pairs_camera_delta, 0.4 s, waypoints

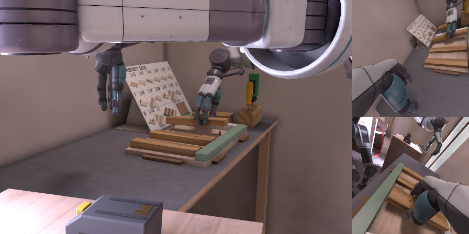R 129 5 1528, -4 99 16, -54 11 -83, 45, tips 22 41 152, 30 105 155, 6 108 154. L -171 -31 1053, 0 98 21, 38 20 -90, 60, tips 21 -18 154, 29 -98 155, 6 -98 154. Base. Camera 1259, 0 -98 -21

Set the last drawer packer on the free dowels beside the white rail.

R: position x=-1 y=+12 z=+0 rotation rx=+0.0 ry=-1.0 rz=-0.2 grip=-15 thumb thumb_x=+3 thumb_y=+27 thumb_z=-10 index index_x=+0 index_y=-22 index_z=-2 middle middle_x=+0 middle_y=-8 middle_z=-1 | L: position x=+0 y=+0 z=+0 grip=-1 thumb thumb_x=+1 thumb_y=+0 thumb_z=+0 index index_x=+0 index_y=+0 index_z=+0 middle middle_x=+0 middle_y=+0 middle_z=+0 | base forward=+0 left=+0 turn_left=+0.0
